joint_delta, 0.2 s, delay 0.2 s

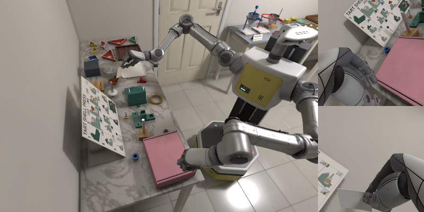R joints 25 109 -49 106 -23 -41 134, 640 -628 1049, 73 -32 -60, 55 -24 80, 0, tips 18 45 133, 18 57 135, 7 49 67, -11 47 60. L joints 91 41 -65 70 97 -65 -6, 796 76 1010, 0 0 -100, -59 81 0, 22, tips 15 -32 135, 26 -70 135, 7 -69 136, -11 -43 71. Torso joints 584. Base. Camera 1109 210 1680, -47 -50 -73, -75 66 3

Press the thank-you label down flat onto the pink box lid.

R501505502517510494496500t501511496i501492497m500500500r500500500 L497489499491497503493499t500500499i500500500m500499499r500500500 B500500500
